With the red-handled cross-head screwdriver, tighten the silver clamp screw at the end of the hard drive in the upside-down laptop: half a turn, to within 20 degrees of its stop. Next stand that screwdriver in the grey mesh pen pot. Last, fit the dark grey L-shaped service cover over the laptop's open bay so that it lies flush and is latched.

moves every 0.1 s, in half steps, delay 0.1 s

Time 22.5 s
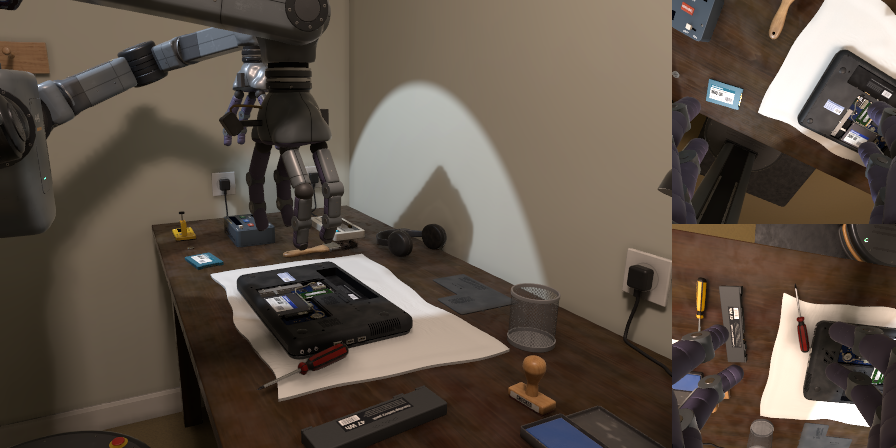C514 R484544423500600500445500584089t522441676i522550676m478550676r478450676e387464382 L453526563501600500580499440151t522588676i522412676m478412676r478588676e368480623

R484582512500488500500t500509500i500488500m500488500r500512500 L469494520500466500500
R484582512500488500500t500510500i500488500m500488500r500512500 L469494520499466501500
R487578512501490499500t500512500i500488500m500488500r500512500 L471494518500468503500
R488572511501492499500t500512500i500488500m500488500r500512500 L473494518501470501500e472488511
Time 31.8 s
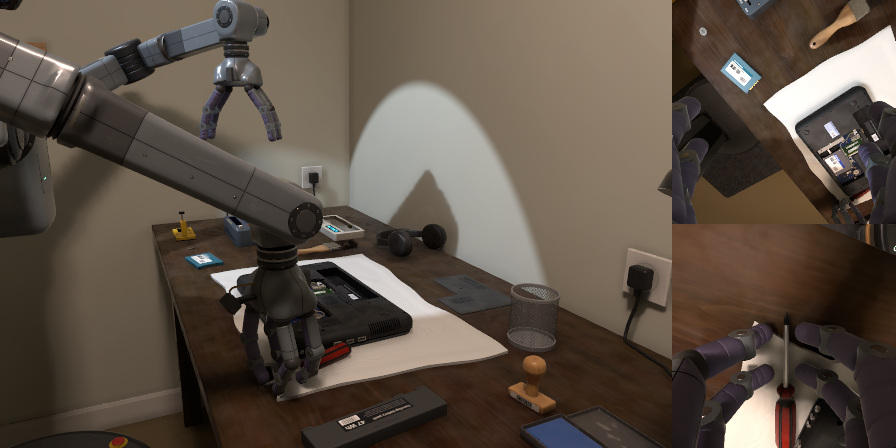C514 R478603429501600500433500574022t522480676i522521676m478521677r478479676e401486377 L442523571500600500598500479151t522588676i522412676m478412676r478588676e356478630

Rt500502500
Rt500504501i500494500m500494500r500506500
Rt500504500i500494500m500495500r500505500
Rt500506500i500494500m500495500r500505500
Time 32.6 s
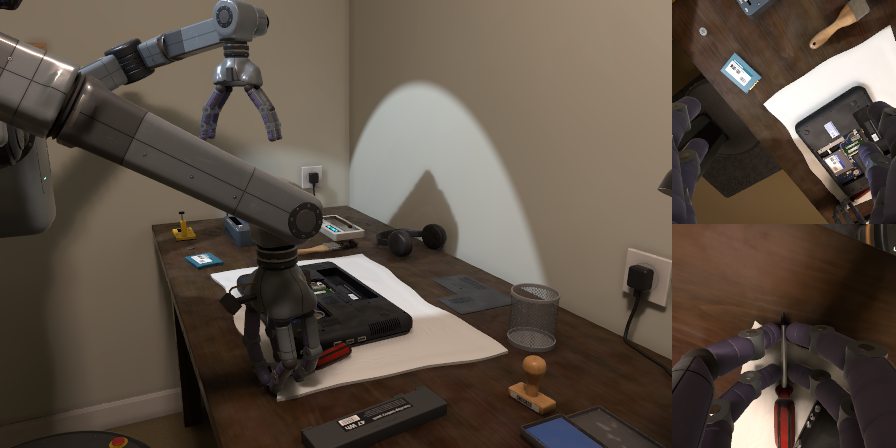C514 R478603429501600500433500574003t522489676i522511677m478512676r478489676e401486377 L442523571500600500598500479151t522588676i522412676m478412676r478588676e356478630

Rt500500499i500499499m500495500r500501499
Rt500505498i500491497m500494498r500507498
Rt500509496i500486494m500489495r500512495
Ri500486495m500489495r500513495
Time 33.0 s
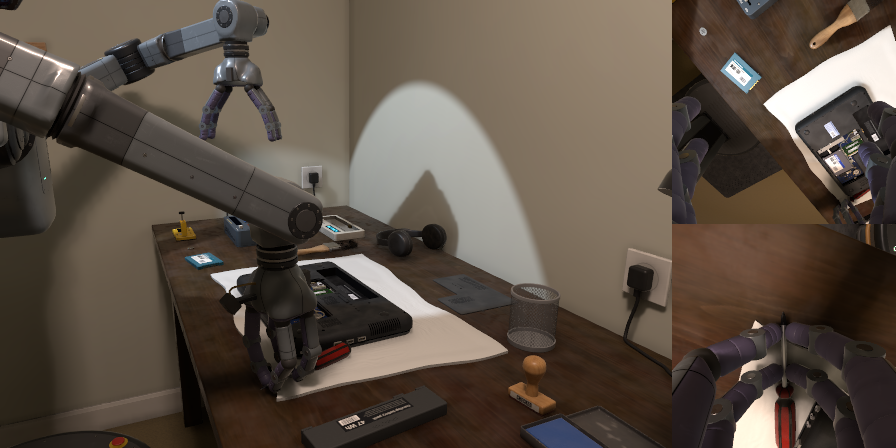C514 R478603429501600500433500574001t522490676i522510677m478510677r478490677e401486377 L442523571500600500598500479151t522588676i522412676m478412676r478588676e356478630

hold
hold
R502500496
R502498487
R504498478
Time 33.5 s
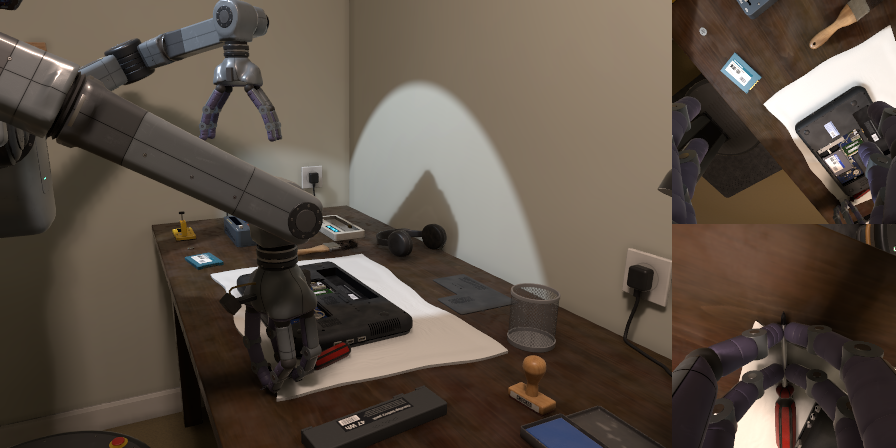C514 R478603429501600500433500574000t522491676i522510677m478510676r478491677e400486377 L442523571500600500598500479151t522588676i522412676m478412676r478588676e356478630

R507498472
R506500468
R506500465
R506502468
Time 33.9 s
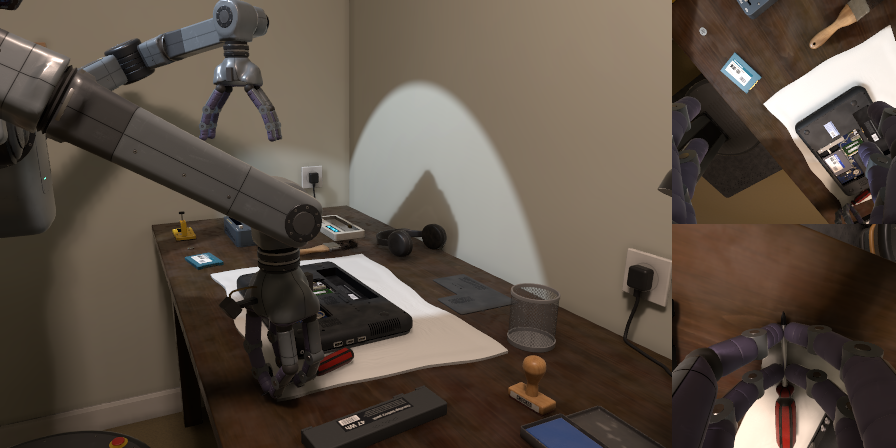C514 R479602423500600500433500574000t522491676i522510677m478510676r478491677e399484377 L442523571500600500598500479151t522588676i522412676m478412676r478588676e356478630

R506502471
R506504476
R502504485
R502504493
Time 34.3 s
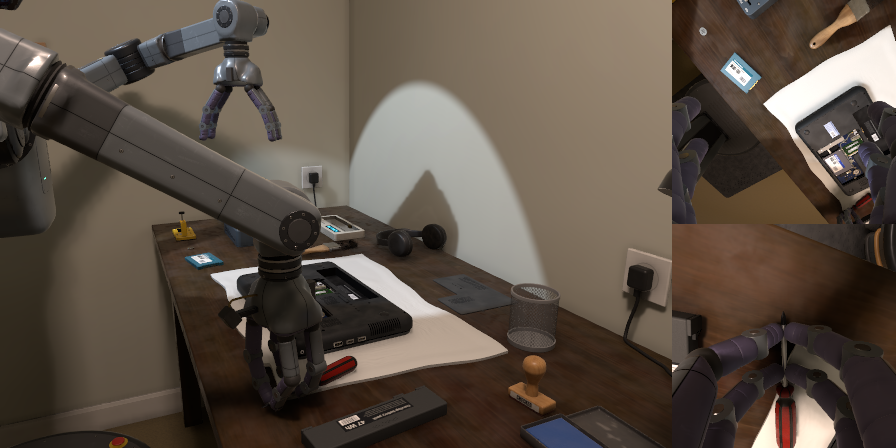C514 R481602416500600500433500574000t522491676i522510677m478510676r478491677e398483377 L442523571500600500598500479151t522588676i522412676m478412676r478588676e356478630

hold
hold
Rt500512495i500483492m500485493r500516493
Rt500522489i500468483m500471484r500530484e491508492
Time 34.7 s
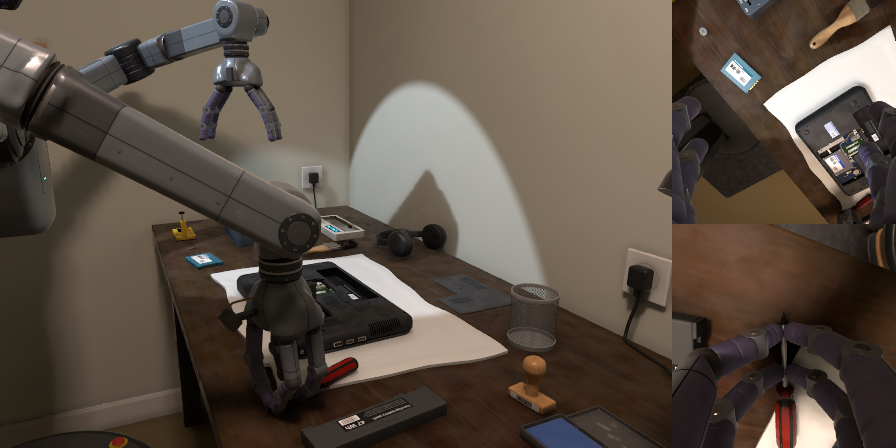C514 R481602415501600500433500574000t522491676i522510677m478510676r478491677e397483377 L442523571500600500598500479151t522588676i522412676m478412676r478588676e356478630

Rt500532481i500454469m500457471r500544470e488522487
R500502500t500532479i500454466m500455468r500545467e487526485
Re488526487
Ri500455466r500543468e488526487
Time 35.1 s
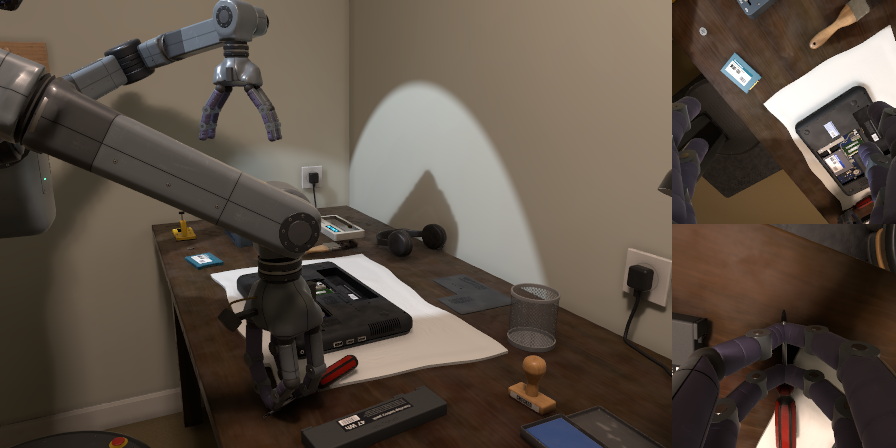C514 R481602415501600500433500574000t522495675i522506676m478506674r478495675e396488374 L441523571500600500598500479151t522588676i522412676m478412676r478588676e356478630

Re489524488
Re491522490
Re493520493
Rt500529481i500457469m500460472r500540471e493520493
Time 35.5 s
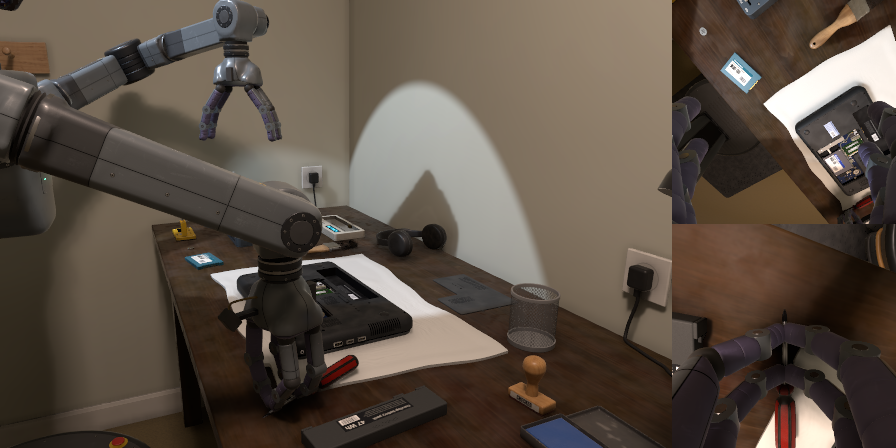C514 R481602415501600500433500574000t522495675i522507676m478506674r478495675e394493372 L441522571500600500598500479151t522588676i522412676m478412676r478588676e356478630

Rt500523486i500465477m500468479r500533478e495518494
Rt500516489i500473483m500476485r500525484e495518494
Rt500510494i500482490m500485492r500516491
Rt500504497i500491495m500495497r500506496e492518494
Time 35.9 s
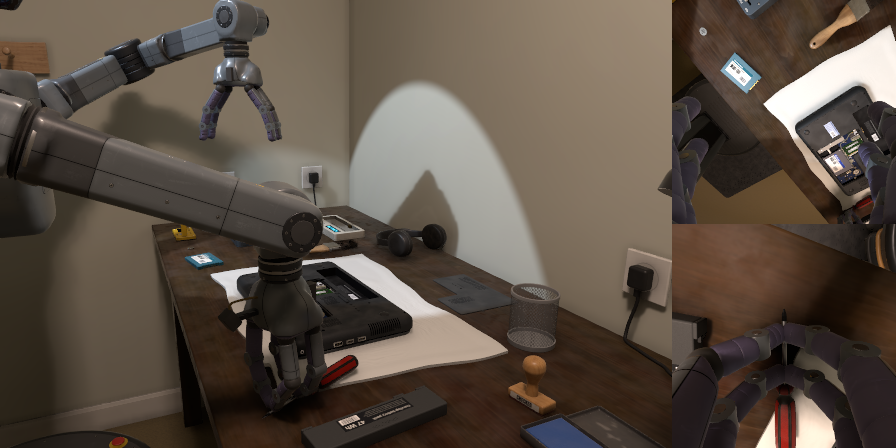C514 R481602415501600500433500574000t522494675i522506675m478506674r478495674e392498370 L442522571500600500598500479151t522588676i522412676m478412676r478588676e356478630

Rt500499499i500499499m500502500r500499499
Ri500499499m500503500r500498500e493512495
Rt500500499m500503500r500498500e497516497
Rr500498500
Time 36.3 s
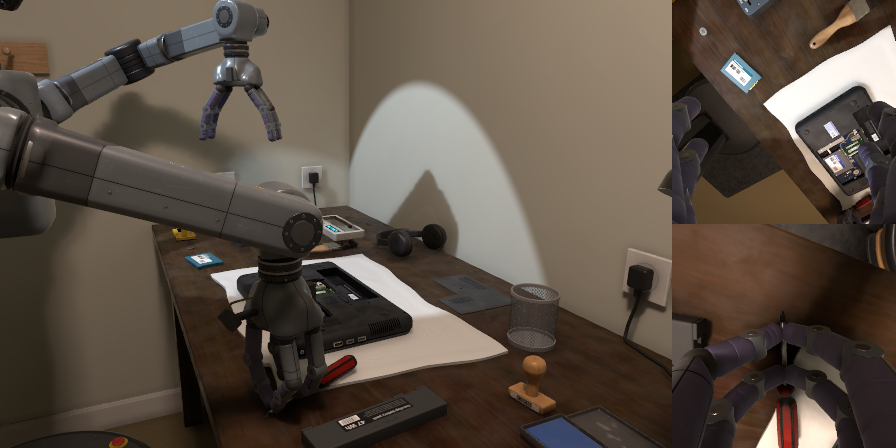C514 R481602415501600500433500574000t522491674i522508675m478508674r478493674e391501369 L442522571500600500598500479151t522588676i522412676m478412676r478588676e356478630

Rt500501500r500498500e493514495
hold
Re495510497
hold
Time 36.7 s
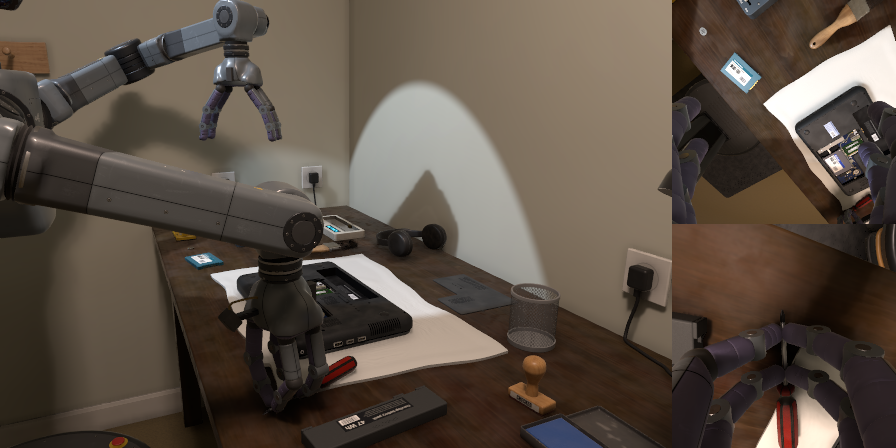C514 R481602415501600500433500574000t522491675i522508675m478510674r478491674e391504369 L442523571500600500598500479151t522588676i522412676m478412676r478588676e356478630

Rm500499500r500502500e493514495 L500502500
Rt500502499m500498500r500503500
Ri500498499m500497500e499512499
Rr500503500
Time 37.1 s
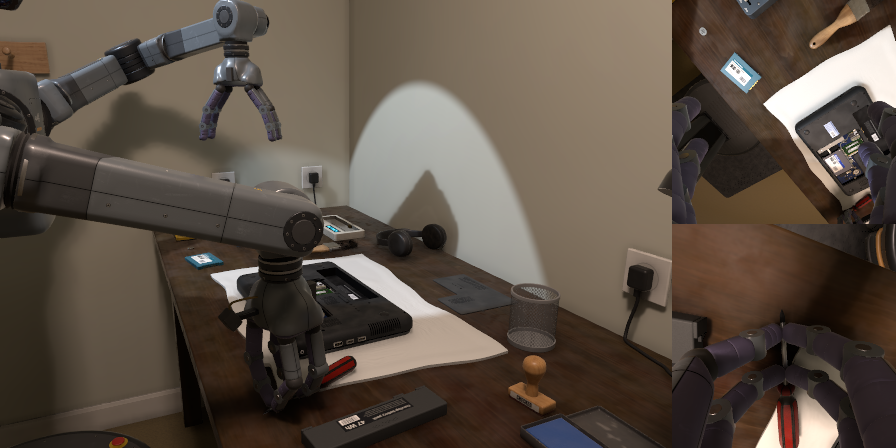C514 R481602415501600500433500574000t522491674i522508675m478509674r478492674e390507368 L442523570500600500598500479151t522588676i522412676m478412676r478588676e356478630

Rt500502500i500497499e497514497
hold
Rm500499500r500501500e497512497
hold
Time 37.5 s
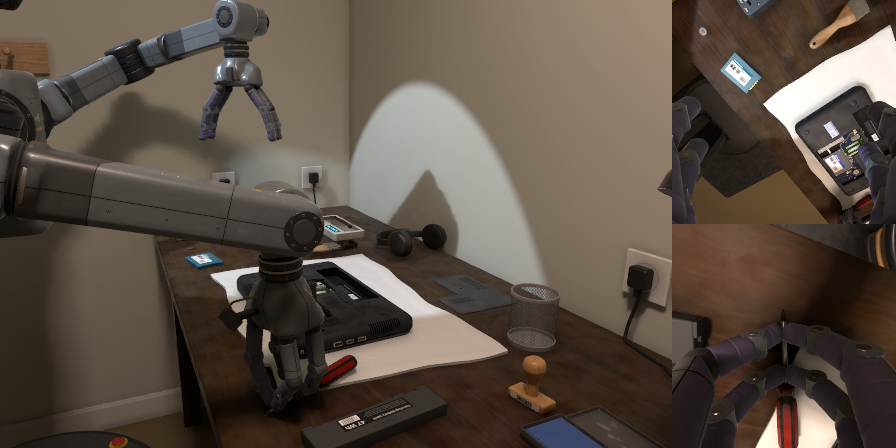C514 R481602415500600500433500574000t522491675i522508675m478508674r478494674e389509368 L442523571500600500598500479151t522588676i522412676m478412676r478588676e356478630

R500502500m500501500r500499500e496512498 Le500500500
Re496514496
Rt500498500i500501500m500506500r500494500
R500504500t500486501i500514501m500518502r500481502
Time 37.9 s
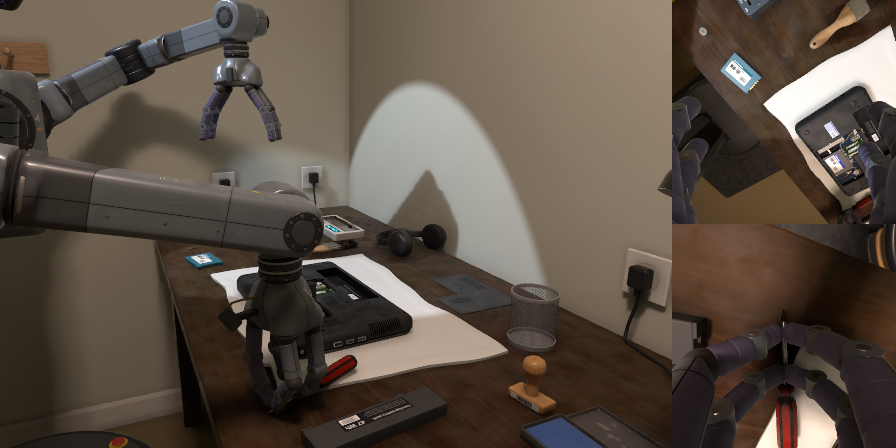C514 R481602415501600500433500574000t522491675i522508675m478508674r478493674e389512368 L442523571500600500598500479151t522588676i522412676m478412676r478588676e356478630

R500504500t500476501i500525501m500527502r500471502
Rt500477500i500525501m500524501r500475501
Rt500487500i500516500m500514500r500486500
Rt500496500i500506500m500504500
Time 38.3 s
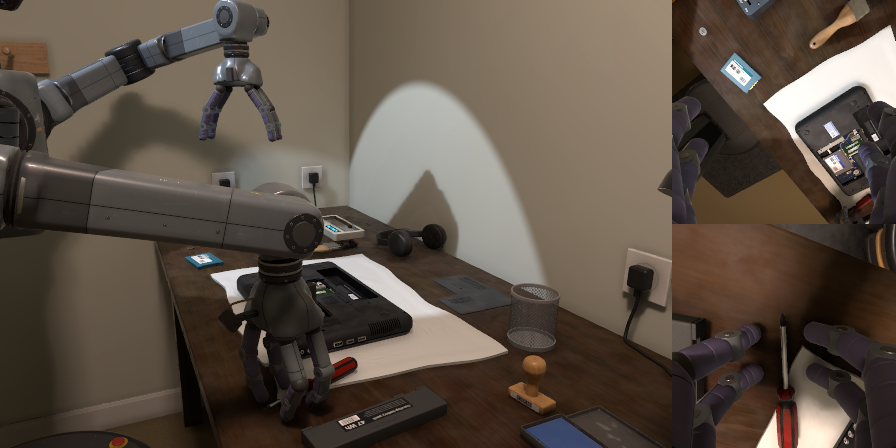C514 R481603415501600500433500574045t522467676i522531676m478534676r478466676e389512368 L442523571500600500598500479151t522588676i522412676m478412676r478588676e356478630

Rr500499500
Rt500501500m500499500r500501500
Rm500499500
Ri500499500m500498500r500502500
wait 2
R500496500499500501500
R500486500496500504500t500501500m500499500r500501500
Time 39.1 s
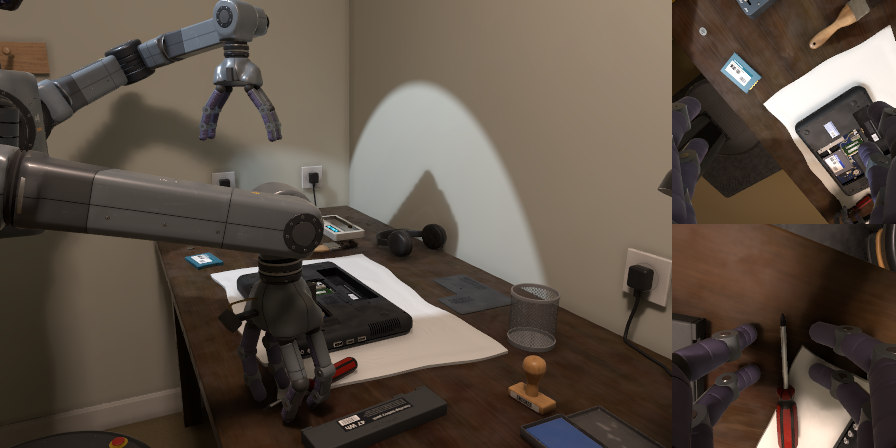C514 R481602415500600500433500574048t522466676i522534676m478534676r478466676e389512368 L442523571500600500598500479151t522588676i522412676m478412676r478588676e356478630

R503476503491500508500
R504470504488498514500
R511476512483498518500
R518486517479500522500
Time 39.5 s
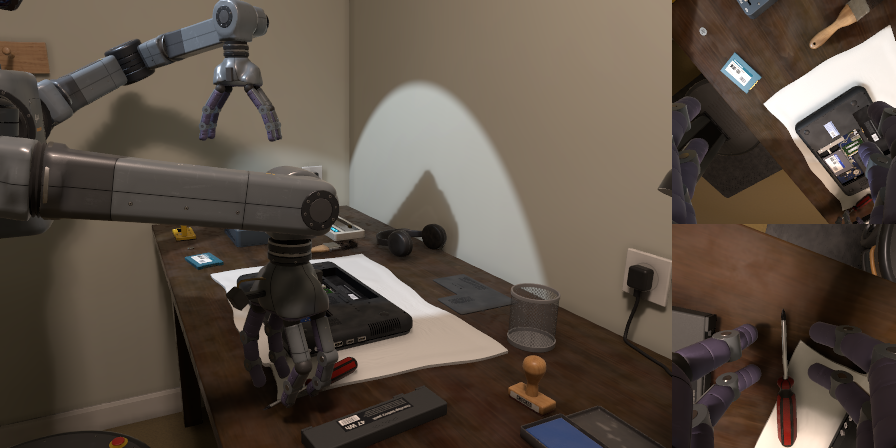C514 R481597415493599493432500573047t522467676i522533676m478533676r478466676e393512369 L441523571500600501598500479151t522588676i522412676m478412676r478588676e356478630

R522492521476500524500
R523496522477500526500
R524496524476500524500
R524496524475498526500e583506565
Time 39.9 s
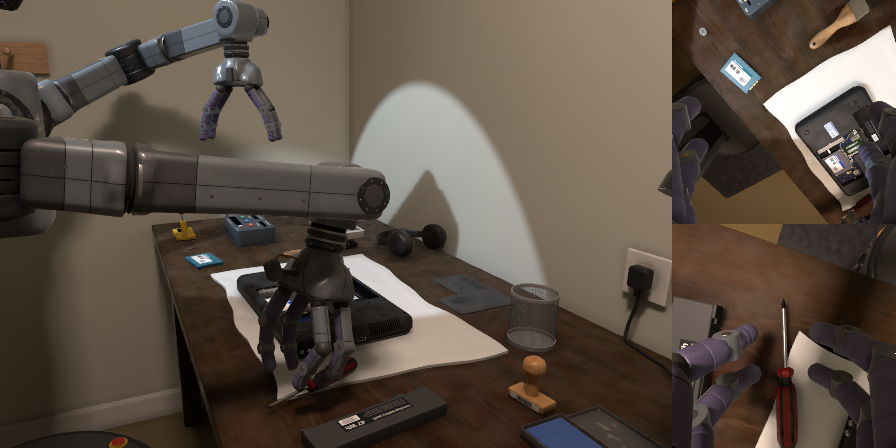C514 R485594419475594477432500573047t522467676i522533676m478533676r478467676e410515378 L442523571500600501598500479151t522588676i522412676m478412676r478588676e356478630

R524496524475498526500e581502572
R524496524475500526500
R520500522478500523500e563498573
R517502519480498520500e557478573
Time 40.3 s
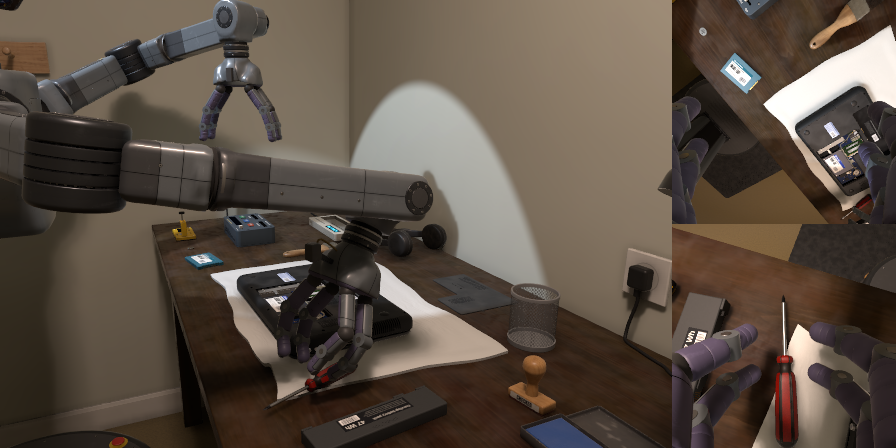C514 R490593424457581461432500573047t522467676i522533676m478533676r478467676e428517394 L442523571500600501598500479151t522588676i522412676m478412676r478588676e356478630

R518500517479498519500e554460581 Le499498499
R518496517479498519500e552458591 Le500498497
R519496518480498520500e548464602
R516500515482500519500e536474597
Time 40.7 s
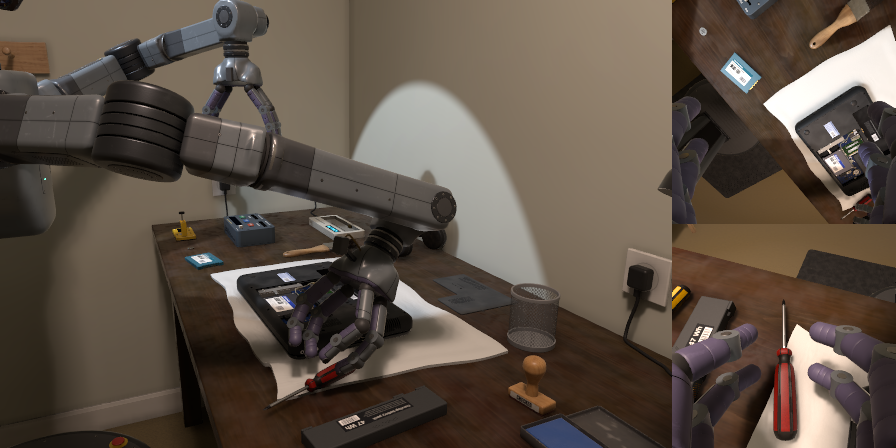C514 R493591427446567449431500572047t522467676i522533676m478533676r478467676e440511412 L442523571500600501598500479151t522588676i522412676m478412676r478588676e356478630

R512500511485500513500e525480582
R510500505491500508500e511488552
R504500502
hold
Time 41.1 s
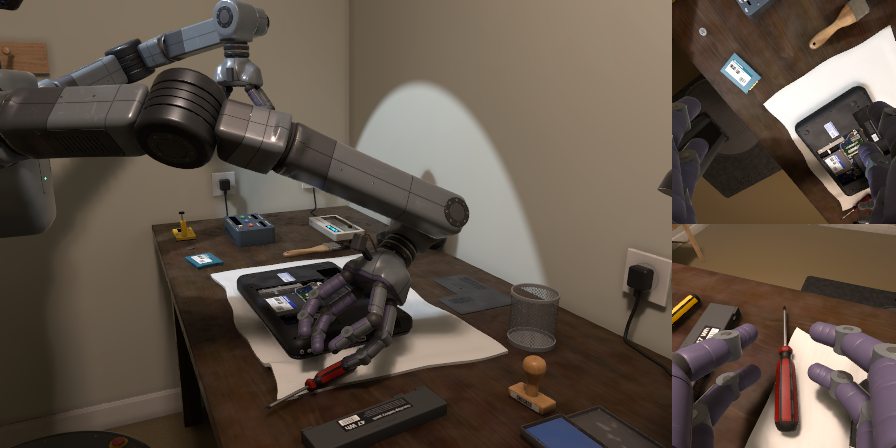C514 R496590429440557443431500573047t522467676i522533676m478533676r478467676e447508430 L442523571500600501598500479151t522588676i522412676m478412676r478588676e356478630

hold
R501510499
R503518500500500497500
R503524500e500514497
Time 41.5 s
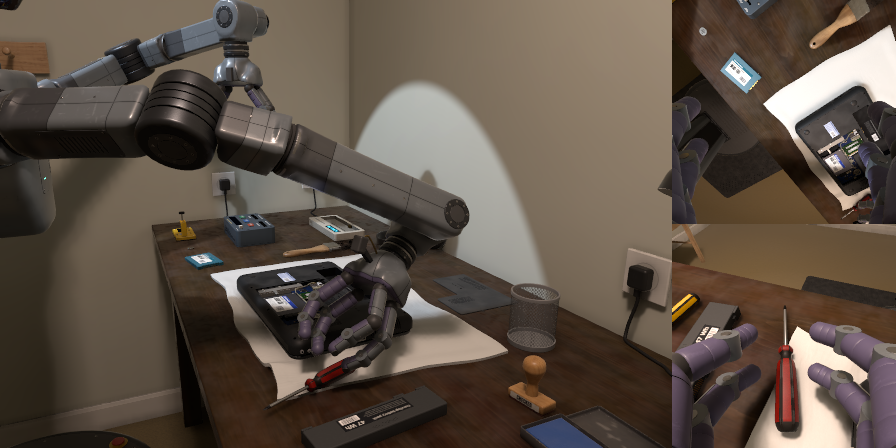C514 R496592429440557443431500573047t522467676i522533676m478533676r478467676e447508431 L442523571500600500598500479151t522588676i522412676m478412676r478588676e356478630

R501528499e500520497
R500528500e500520497
R500522500e500512500
R500518500e500510497 Le503496497
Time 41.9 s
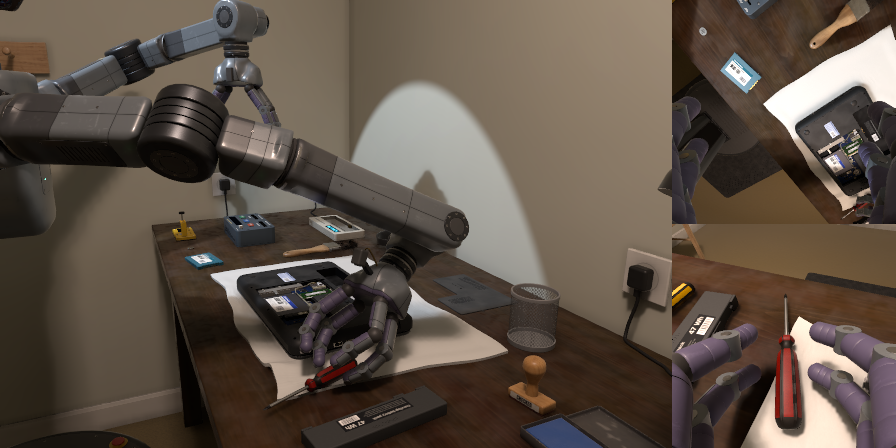C514 R497597429441557444431501573047t522467676i522533676m478533676r478467676e447513431 L442523570500600501598500479151t522588676i522412676m478412676r478588676e356478630

R500512500e497510494
R500508500
hold
hold
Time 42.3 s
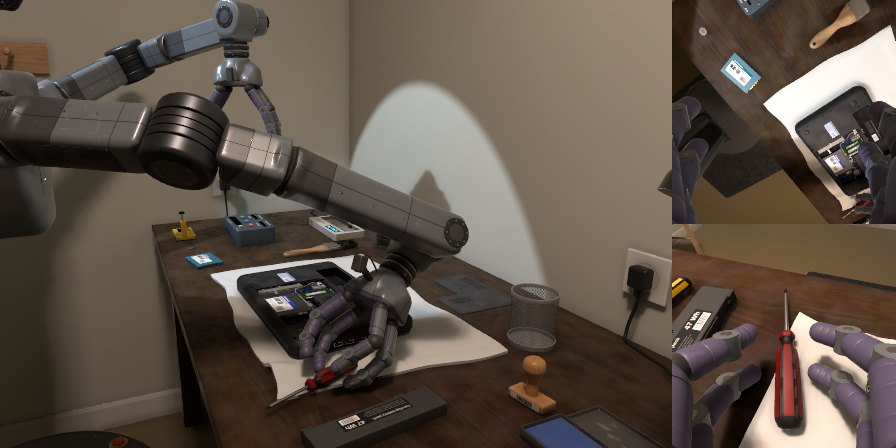C514 R497599429441557443431501573047t522467676i522533676m478533676r478467676e447515431 L442523570500600500598500479151t522588676i522412676m478412676r478588676e356478630

hold
Rt500508500i500491500m500492500r500509500
R497502500t500503500i500494499m500495499r500505499
Rt500514496i500478493m500479494r500521494
R499502501t500505500i500494500m500495500r500505500
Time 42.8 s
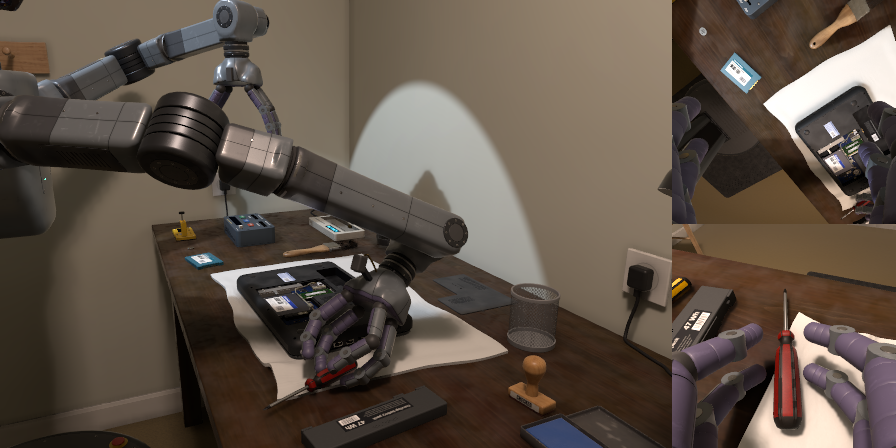C514 R496599429441557443431501573036t522472676i522527676m478528675r478473676e447515431 L442523571500600500598500479151t522588676i522412676m478412676r478588676e356478630

R498502504t500503501m500503502
Rt500499501i500502501m500499500r500502500
Rt500514495i500480492m500478492r500522492
Rt500524490i500466484m500464484r500535484
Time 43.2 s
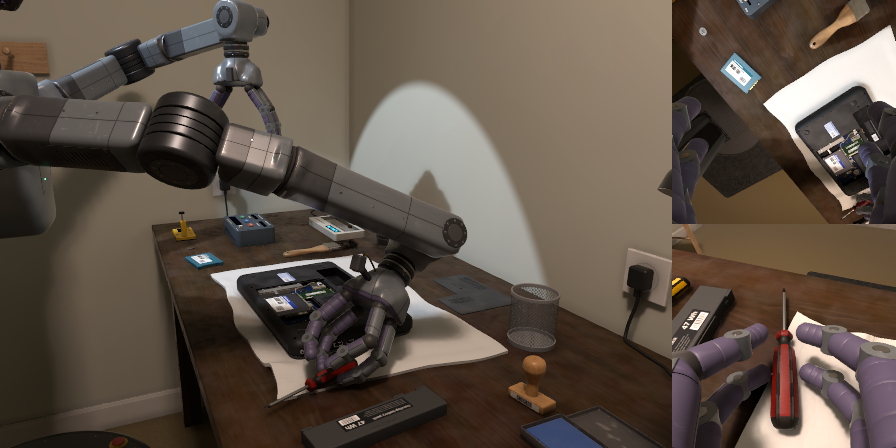C514 R496599430441557443431501573023t522478675i522520675m478523675r478479675e447515431 L442523571500600500598500479151t522588676i522412676m478412676r478588676e356478630

Rt500517493i500475489m500471488r500528488
Rt500488505i500518507m500502502r500497502
Rr500496502
Rr500496502
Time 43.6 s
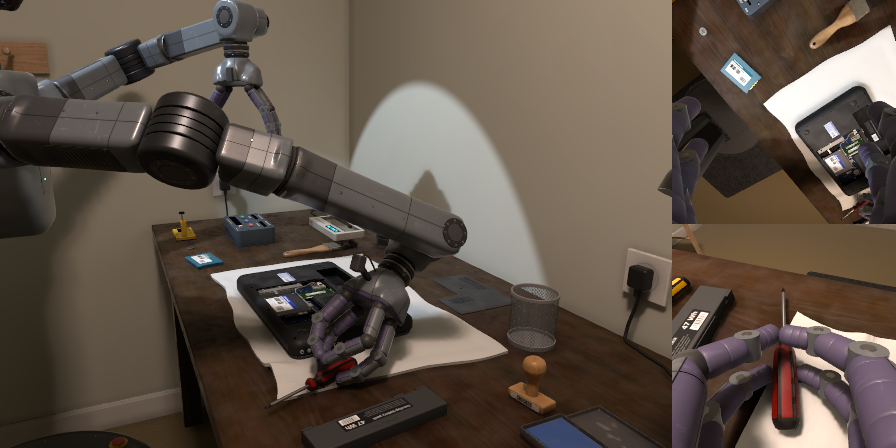C514 R496599430441557443431501573006t522485673i522510672m478522676r478479675e447515431 L442523571500600500598500479151t522588676i522412676m478412676r478588676e356478630

Rt500498501i500506502
Rt500503499i500496499m500495498r500505498
Rt500506498i500490497m500490497r500511496
Rt500499500i500500501m500499499r500502499
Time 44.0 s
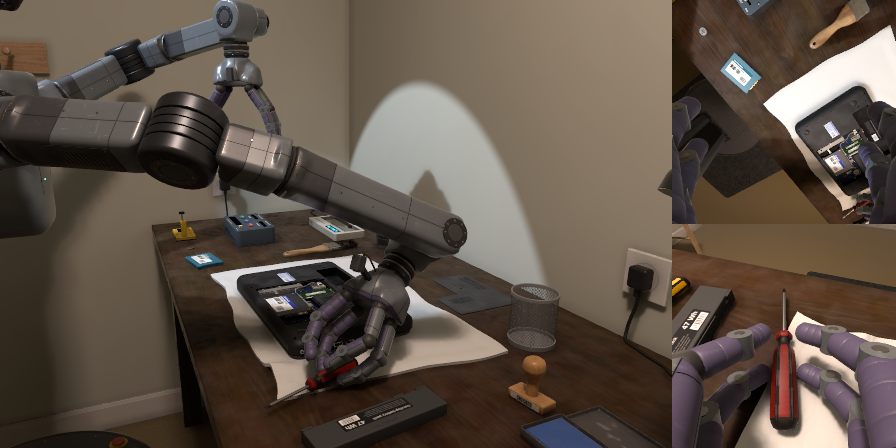C514 R496599430441558443431501573019t522480675i522519675m478522676r478478676e447515431 L442523571500600500598500479151t522588676i522412676m478412676r478588676e356478630

Rt500498501i500504501m500499500r500501500
hold
Rr500502500
Ri500500501m500499500r500501500
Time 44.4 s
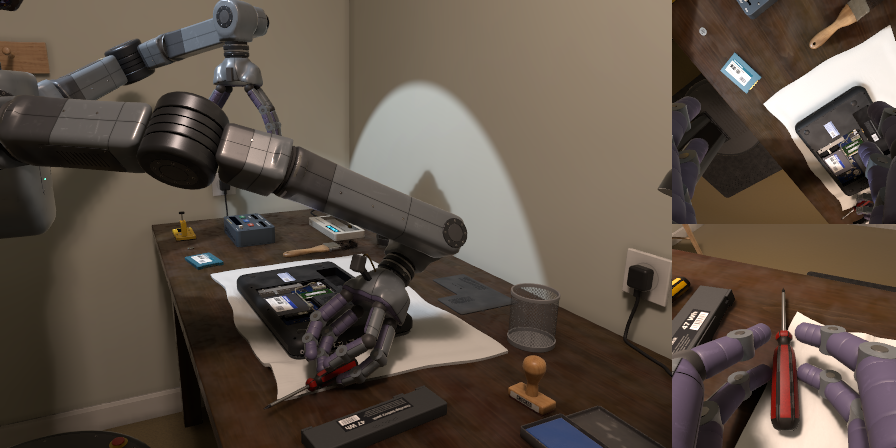C514 R496599430441557443431501573021t522480676i522520676m478522676r478478676e447515431 L442523571500600500598500479151t522588676i522412676m478412676r478588676e356478630

Rt500502499i500497499m500496499r500504499
Rt500508497i500488496m500488496r500512496
Rt500514495i500480492m500479492r500521492
Rt500513495i500481492m500477491r500523491
Rt500507498i500490496m500479492r500521492
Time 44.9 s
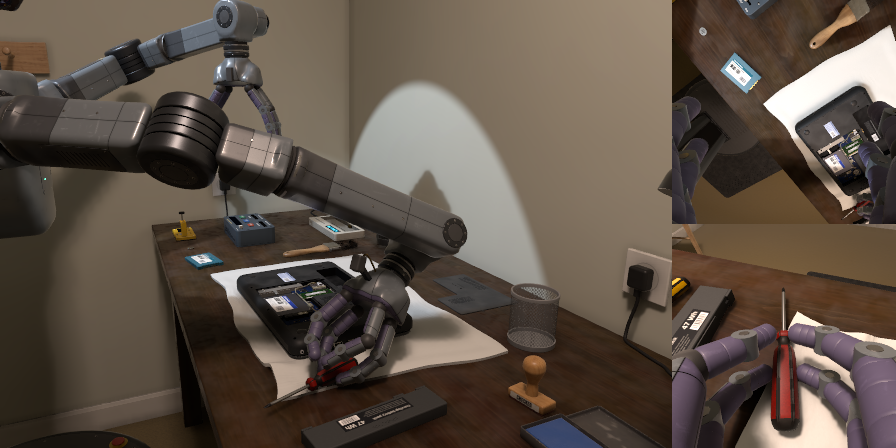C514 R496599430441558443431501573003t522487673i522510672m478521676r478480676e447515431 L442523571500600500598500479151t522588676i522412676m478412676r478588676e356478630

Rt500491504i500513505m500498500r500501500
Rm500498501r500501501
hold
Ri500505502m500496500r500503500
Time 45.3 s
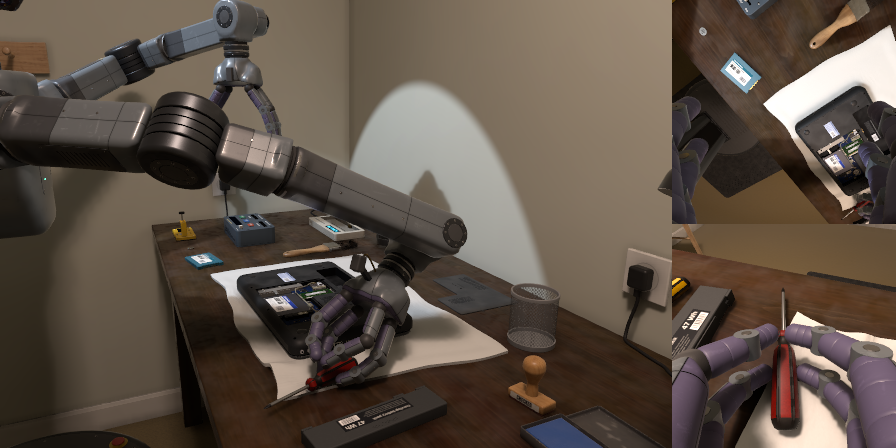C514 R496599430441557443431501573010t522484675i522514674m478522676r478479676e447515431 L442523571500600500598500479151t522588676i522412676m478412676r478588676e356478630

Rt500501500i500501501m500496499
Rt500503499i500497499m500493497r500507497
Rt500506498i500492497m500488496r500512496
R500498500t500500501i500499500m500496499r500505499
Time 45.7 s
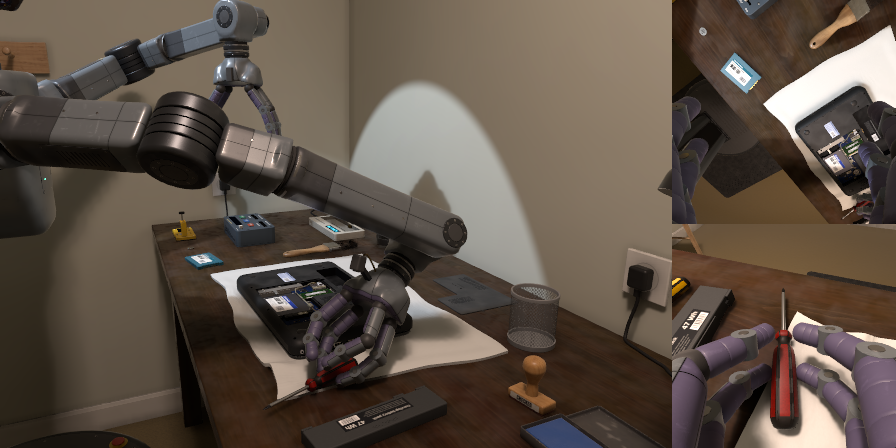C514 R496599430441558443431501573014t522484675i522517675m478521677r478479677e447515431 L442523571500600500598500479151t522588676i522412676m478412676r478588676e356478630

R499494499t500498501i500502501m500495499r500505499
R496478501i500504502r500506499e498474489
R493460501m500494498r500507498e495454488
R490454501m500493498e494448487
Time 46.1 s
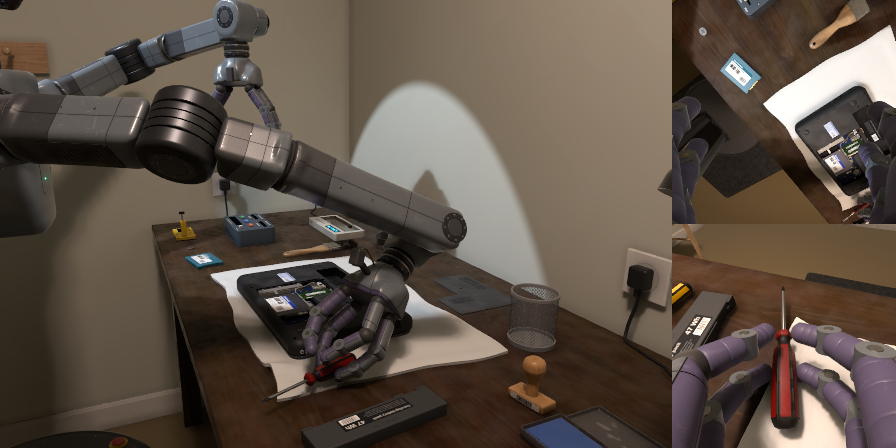C514 R496595430441558443431501573014t522483676i522517676m478521677r478479677e447513429 L442522570500600500598500479151t522588676i522412676m478412676r478588676e356478630

R489460499m500492498r500508498e495454491
R493474501m500491497r500509497
hold
Rm500490497r500510497
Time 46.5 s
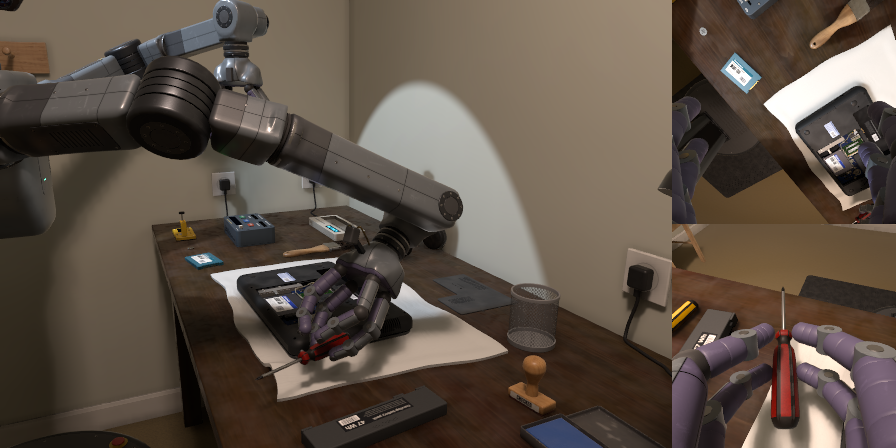C514 R494588430441558443431501572015t522483676i522517676m478521677r478479677e446504428 L441523571500600500598500479151t522588676i522412676m478412676r478588676e356478630

Rm500489497
Rm500489496r500511496
R499498501500498500500t500501499i500498499m500492497r500508497
R497492505504494499500t500505498i500493497m500489496r500511496
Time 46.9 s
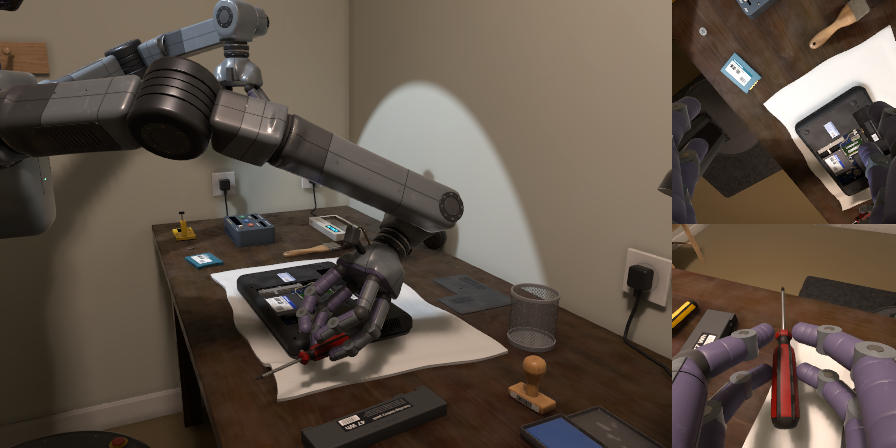C514 R494588430441558443431501573015t522483676i522517676m478521677r478479677e446504428 L442523571500600500598500479151t522588676i522412676m478412676r478588676e356478630

R497482511506488497500t500509497i500487495m500483494r500516494e490478477
R493468519509478495500t500513495i500481492m500476490r500524490e485468465
R490458528513470494500m500475490r500524490e480458459
R487454530516468494500t500493503i500509504m500495499r500505500
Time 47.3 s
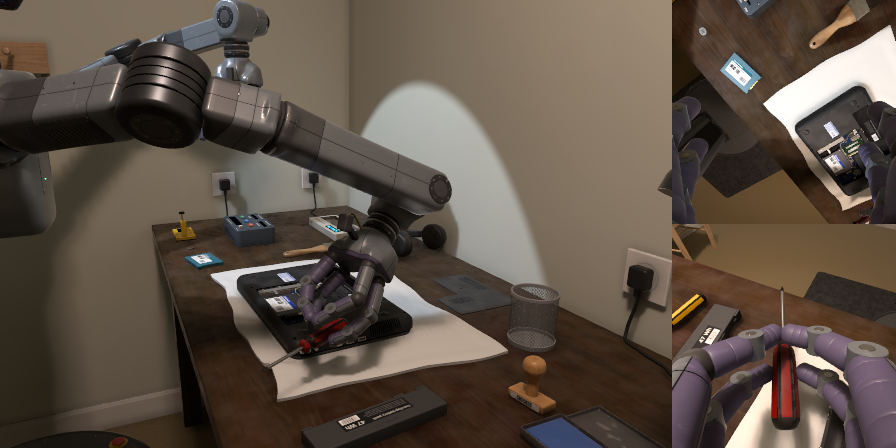C514 R493583433450562440422499563000t522491673i522506672m478520677r478480676e444500423 L442523570500600500598500479151t522588676i522412676m478412676r478588676e356478630

R487452530514468495500t500493503m500494499r500505500
R488452529514468495500m500493499
R488454529513468494500m500491498r500508498
R488454529513468494500m500490497r500509497
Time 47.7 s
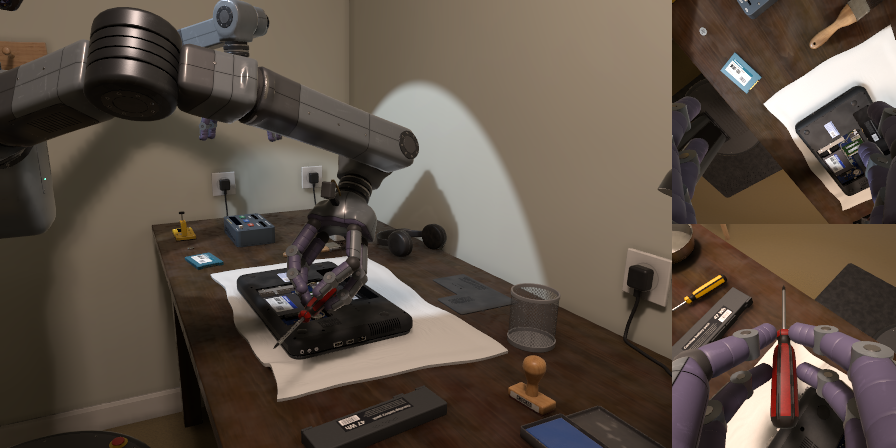C514 R491573439467570437410497544010t522485676i522514675m478521677r478479678e438491414 L442523571500600500598500479151t522588676i522412676m478412676r478588676e356478630

R488452529516468494500m500490497r500510497
R487452528516468494500m500489496r500511496
R489456526514468495500m500488496r500512496
R489466526514468498500m500487495
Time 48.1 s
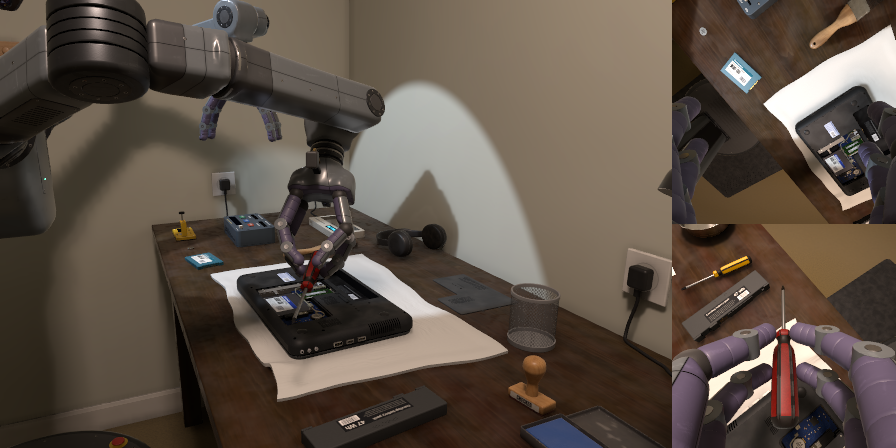C514 R489562446489580440401499516011t522484676i522515676m478521678r478479677e432486406 L442523571500600500598500479151t522588676i522412676m478412676r478588676e356478630

R490476528514468501500m500486495r500513495
R490488528514468504500r500514495e481492479
R490496528515468505500m500485494r500515494
R489500526515468505500m500484494r500516494
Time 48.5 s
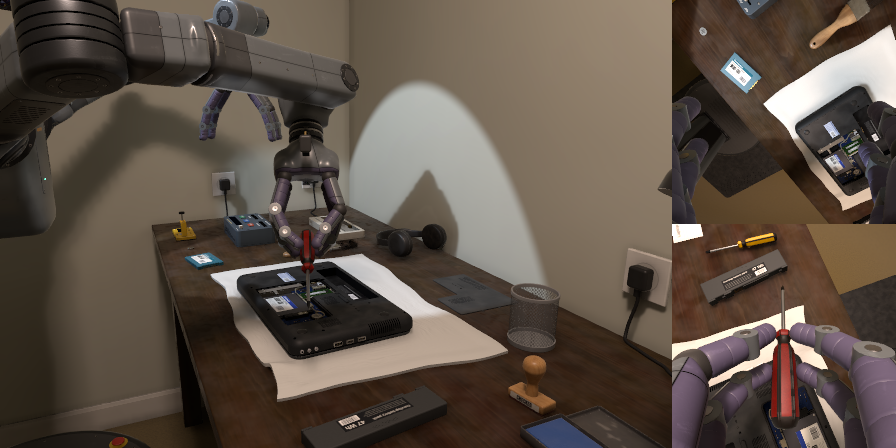C514 R487557452503586449400498491011t522484676i522515676m478520677r478480677e427485400 L442523571500600500598500479151t522588676i522412676m478412676r478588676e356478630

R489502526515468505500m500483493
R490500525515468505500m500482493r500517494
R490500525517468507500
R491500526517468507500m500481492r500518493
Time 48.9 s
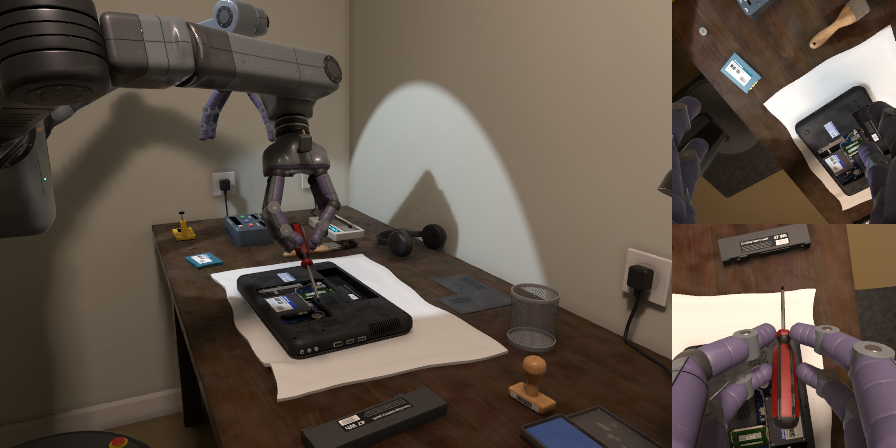C514 R485557458511591461406497466011t522484676i522515676m478520677r478480677e424487395 L442523571500600500598500479151t522588676i522412676m478412676r478588676e356478630

R491500526515468505500m500480492r500519493
R489502526515468505500r500520493e488528478
R489500526515468505500m500479491
R490502525515468508500m500478491r500521492
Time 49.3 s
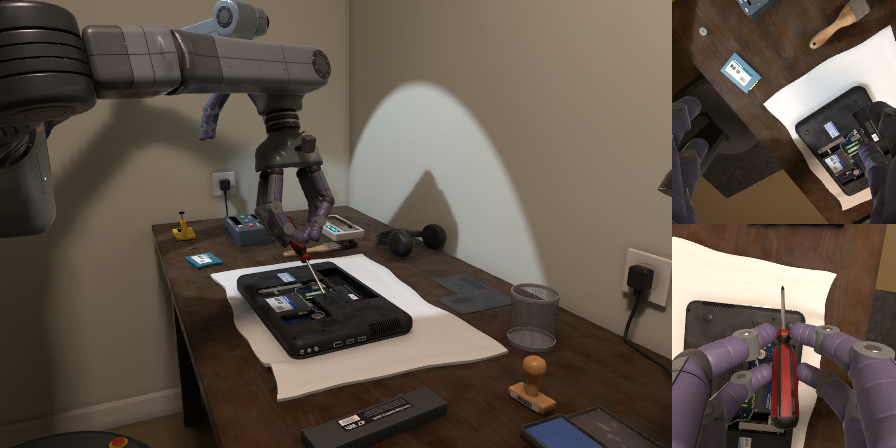C514 R483557465515596475417498444011t522484676i522515676m478520677r478480677e421492390 L442523571500600500598500479151t522588676i522412676m478412676r478588676e356478630

R491500526512468511500r500522492
R494502527509468513500m500477490
R493500528508466515500m500476490r500523491
R493500528508466515500r500524491
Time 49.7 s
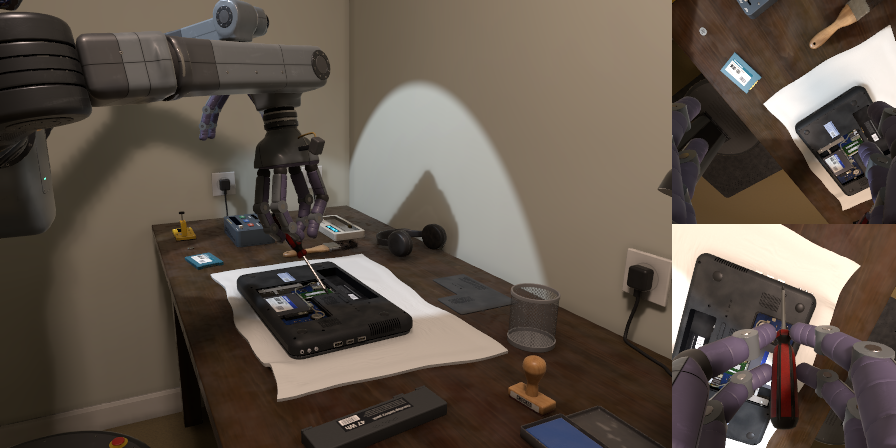C514 R482557471512598486434497425011t522484676i522515676m478520677r478480677e420494388 L442523571500600500598500479151t522588676i522412676m478412676r478588676e356478630

R491502526508468515500m500475489r500525490
R491502526508468515500m500474489
R493502528506468513500r500526490
R494500529506468513500m500473488r500526489e512488516
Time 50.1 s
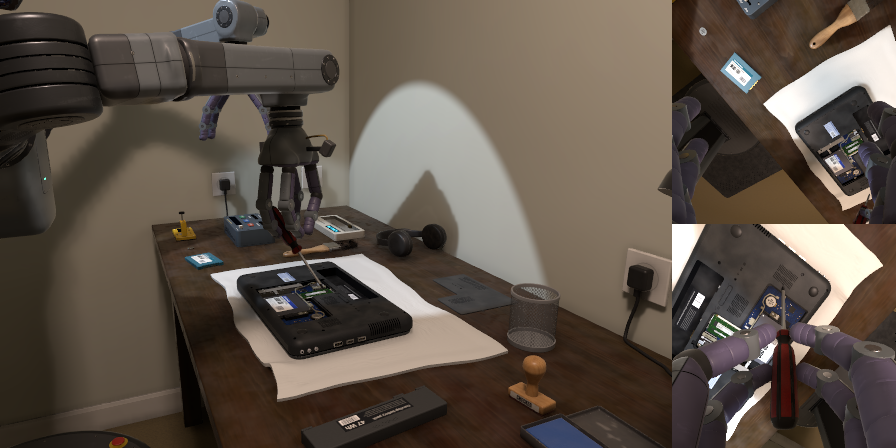C514 R480557477503600494456496410011t522484676i522515676m478520677r478480677e422494390 L442523570500600501598500479151t522588676i522412676m478412676r478588676e356478630

R493502528508468515500m500472488r500527489e512490516
R493502528508468515500e515492519
R494502527506468516500m500471487r500528488
R494500527506466516500r500529488
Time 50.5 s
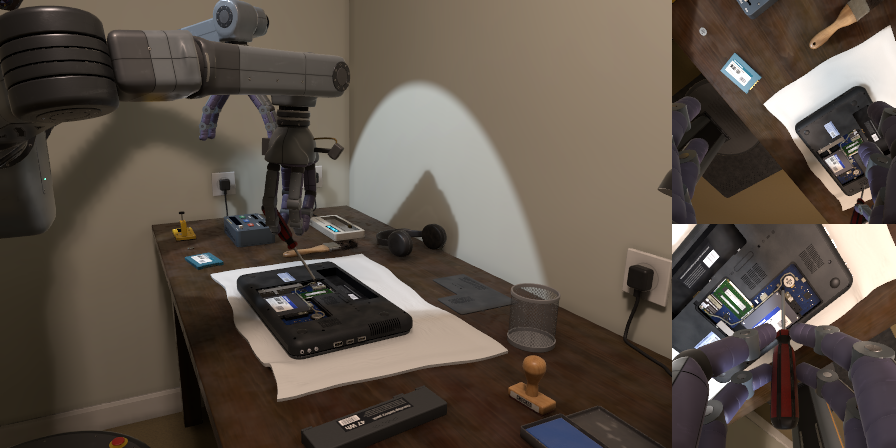C514 R478557484493600498480497402011t522484676i522515676m478520677r478480677e425492395 L442523571500600501598500479151t522588676i522412676m478412676r478588676e356478630

R493502528505466514500m500470486r500529487
R493502528502468514500m500469486r500530487
R493502528499468514500
R494502527496468514500m500468485r500531486
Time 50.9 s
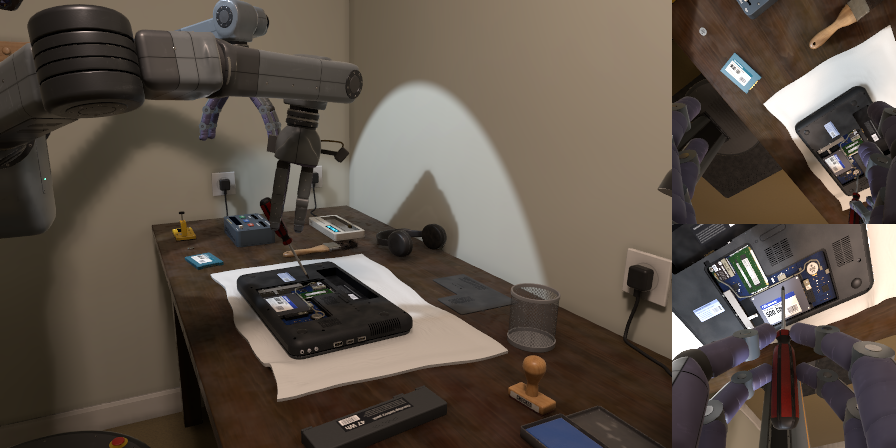C514 R476557490482598497506498400011t522484676i522515676m478520677r478481677e430491401 L442523571500600501598500479151t522588676i522412676m478412676r478588676e356478630

R494504524494468514500m500467485
R493504525494468514500r500532485
R493504525494468514500m500466484e524484557
R494504527494468514500r500533485e522484558
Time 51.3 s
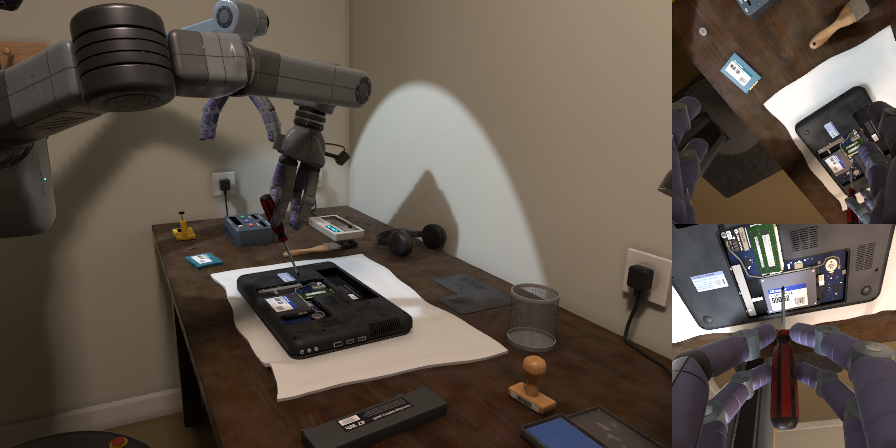C514 R475557495473595488531496405011t522484676i522515676m478520677r478481677e436489411 L442523571500600501598500479151t522588676i522412676m478412676r478588676e356478630

R494504527494466514500m500465483r500533484e519482561
R493504525492466515500r500534484e517486558
R493502525494468514500m500464483e517492558
R491504526494468514500m500464482r500535483
